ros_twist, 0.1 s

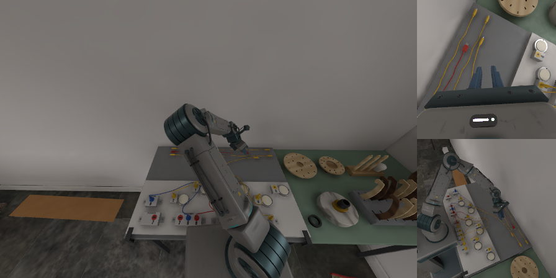R 548 -110 146, 7 -52 -85, -90 -39 16, 21. Base. Camera 6 144 784, 72 -5 -69, -7 -100 0

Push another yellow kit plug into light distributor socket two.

twist: {linear: {x: 0.087, y: -0.198, z: -0.095}, angular: {x: -0.38, y: -0.36, z: -0.41}}
gripper: {position: 0.021}
cmd_vel: {linear: {x: 0.000, y: 0.000}, angular: {z: 0.00}}
